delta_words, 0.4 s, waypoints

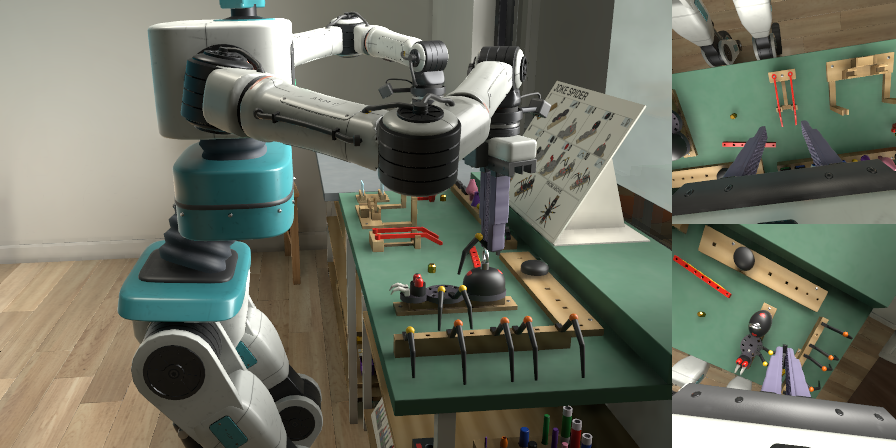R 232 350 969, 1 100 1, 37 0 -93, 7. L 179 360 1349, 0 100 0, -7 0 100, 64. Base. Camera 497, -1 31 95, 100 2 0

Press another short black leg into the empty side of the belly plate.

R left 39 down 3 away 55 cw 50 tipleft 1 close 7 L right 0 B500500500
